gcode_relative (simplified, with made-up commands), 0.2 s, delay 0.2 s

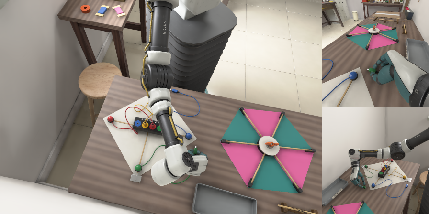R 500 -322 21, -40 41 -82, 71 70 0, 4, tips 15 32 123, 16 60 124, 6 43 72, -10 40 65, -21 39 58. Base. Camera 573 -569 785, -37 28 -89, 54 84 4

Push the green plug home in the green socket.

G91 G1 X0.0 Y0.0 Z-0.7 A0.0 B0.0 C0.0 S5.5
M100 (thumb) -0.1 2.6 -0.1
M100 (index) -0.4 1.9 0.3
M100 (ring) 0.1 -0.2 -1.0
